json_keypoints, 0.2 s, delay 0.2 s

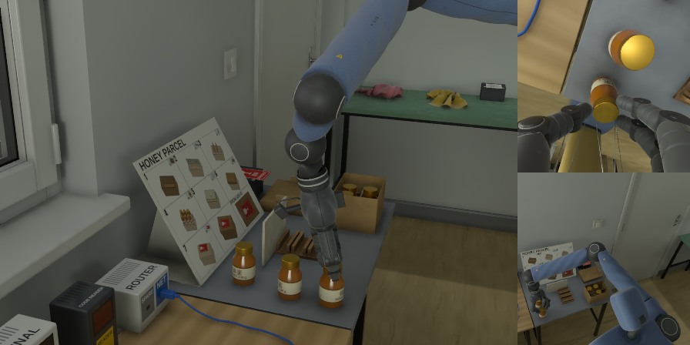R 640 260 94, -20 -16 -97, 43 -90 6, 33, tips 0 -29 176, 15 27 178, -15 28 179. Base. Camera 349 1289 661, 38 -86 -33, -91 -41 2
{"arm": {"points": [663.7, 280.1, 210.4, 628.5, 284.3, 92.7, 651.7, 236.3, 96.1], "thumb": [0.0, -28.5, 176.5], "index": [15.2, 26.5, 178.3], "middle": [-15.2, 28.2, 178.5]}, "base": [0.0, 0.0, 0.000]}

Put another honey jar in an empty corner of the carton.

{"arm": {"points": [663.6, 280.3, 210.3, 632.6, 275.9, 93.2, 647.4, 245.1, 95.5], "thumb": [0.0, -19.6, 174.1], "index": [15.2, 18.8, 176.0], "middle": [-15.2, 19.7, 176.0]}}
